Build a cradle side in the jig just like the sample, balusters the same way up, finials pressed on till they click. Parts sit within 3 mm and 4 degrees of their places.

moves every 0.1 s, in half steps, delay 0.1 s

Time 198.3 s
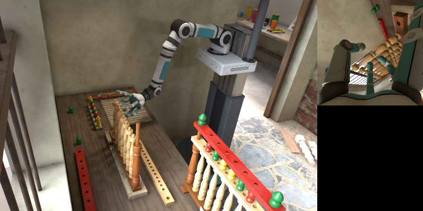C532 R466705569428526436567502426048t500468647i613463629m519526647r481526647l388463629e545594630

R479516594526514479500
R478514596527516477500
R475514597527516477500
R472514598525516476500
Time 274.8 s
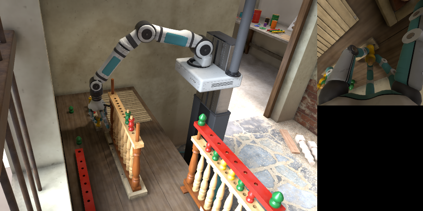C532 R426732577500600500408500462019t500483647i613463629m510514647r490514647l389464631e493593594

Rt500519487i493502506m489485489r511485488l505502504
Rt500517489m490487491r510486490l506502505
Ri494502505m490487491r510486490l504501503
Rt500519488i494502505m489485489r511484489l502500502
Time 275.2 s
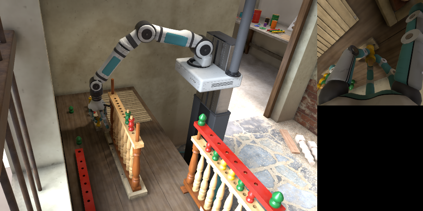C532 R426732577500600500408500462015t500485645i607465634m510513646r491513646l397467638e493593594

Ri494502505r511484488l501500501
R502496501i494502504m488485488
R502490501i497501502l501500500
R501478503
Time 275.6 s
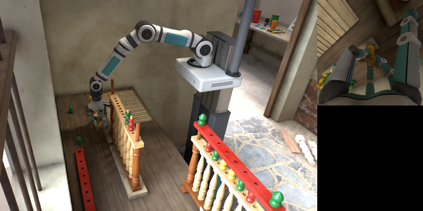C532 R426731577500600500408500462015t500485645i600467640m510513646r491513646l399467639e493593594

R503460504498500499500t500520487i497501502
R501440503
R502422501
R500408500r512483487l496499497
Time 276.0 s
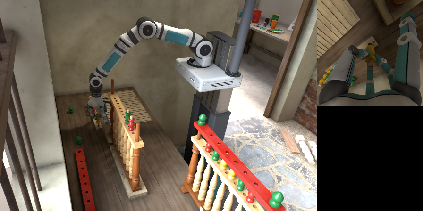C532 R426724577500600499408500462015t500485645i597468642m509513646r491513646l405469643e495587595

R496400500501504503500
R489394499499506506500
R489390495497508507500
R490388493497510507500
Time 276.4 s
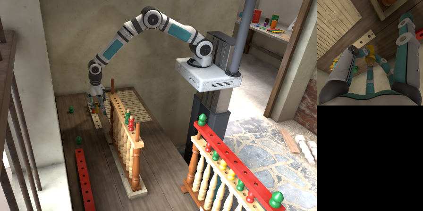C532 R425703577497600499407497464015t500485645i596469642m509513646r491513646l405469643e501573596

R495388488498510508500
R499388484498508508500
R506390478496508509500
R513392473497508507500
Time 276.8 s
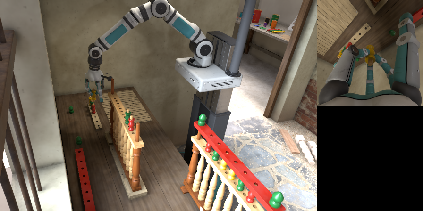C532 R423679574491600498405491470015t500485645i596469642m509513646r491513646l405469643e510559597

R521396466497506507500
R529400459496506505500
R542410449496504503500
R552420443497502501500
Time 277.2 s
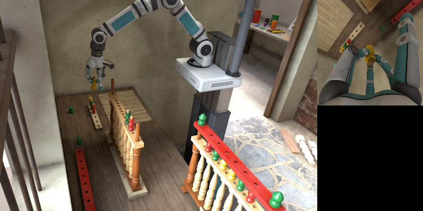C532 R427657566485599495404485476015t500485645i596469642m509513646r491513646l405469643e522548597

R562432437
R570444434498498499500
R576460430497496496500
R579472429499494493500
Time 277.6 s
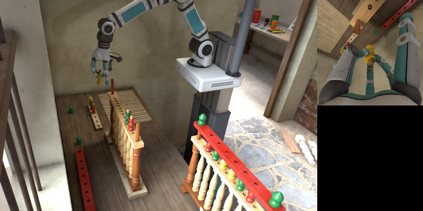C532 R439642552484599494404483476015t500485645i596469642m509513646r491513646l405469643e534540596

R580484428502494492500
R579490425502492492500
R580502423502490492500
R577510424503490493500
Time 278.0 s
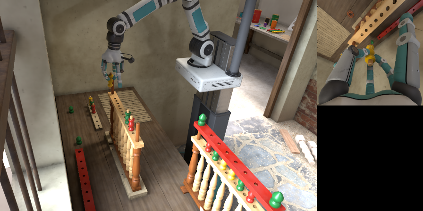C532 R456638536489599494405488472015t500485645i596469642m509513646r491513646l405469643e542537592

R572518421504490491500
R563524415504490491500
R550532411505492494500
R535536410504494495500
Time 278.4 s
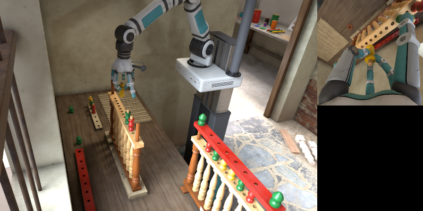C532 R472642517495600497407495465015t500485645i596469642m509513646r491513646l405469643e543540584

R516540426501496498500
R503540448
R499532475
R499520493
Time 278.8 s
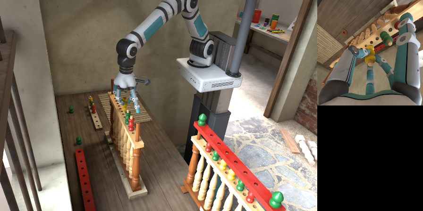C532 R476651501497600500408498462015t500485645i596469642m509513646r491513646l405469643e539548572

R501508503
R502502505
hold
hold
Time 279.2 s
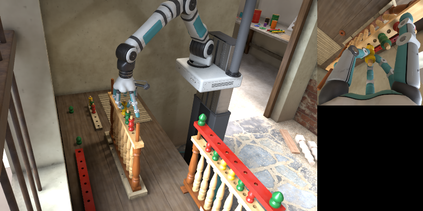C532 R476654499497600499408497462015t500485645i596469642m509513646r491513646l405469643e538549571

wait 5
R500498504
hold
hold
Rt500519488m487485489
R503496504
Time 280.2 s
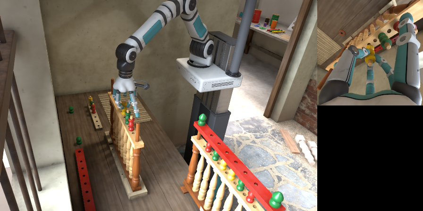C532 R475654500497600499408497462015t500485645i596469642m509513646r491513646l405469643e538549571

hold
R504500506
R505502509
R504504506
